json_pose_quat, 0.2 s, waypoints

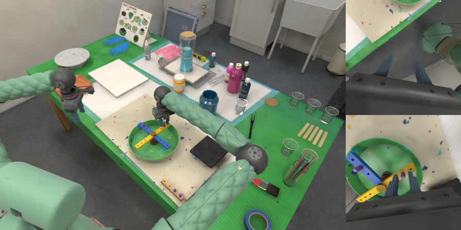R 748 -27 139, 0 0 -100, 73 -69 0, 27. L 498 280 317, 0 -1 -100, -92 -39 0, 57. Base. Camera 8 -401 1061, 64 28 -72, 40 -92 0
{"right": {"position": [0.748, -0.027, 0.139], "rotation": [0.002, 0.919, 0.395, 0.000], "gripper": 0.027}, "left": {"position": [0.498, 0.280, 0.317], "rotation": [0.002, 0.834, -0.551, 0.002], "gripper": 0.057}, "base": [0.000, 0.000, 0.000]}

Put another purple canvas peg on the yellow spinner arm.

{"right": {"position": [0.740, -0.032, 0.165], "rotation": [0.002, 0.919, 0.395, 0.001]}, "left": {"position": [0.497, 0.280, 0.317], "rotation": [0.001, 0.834, -0.551, 0.002]}}
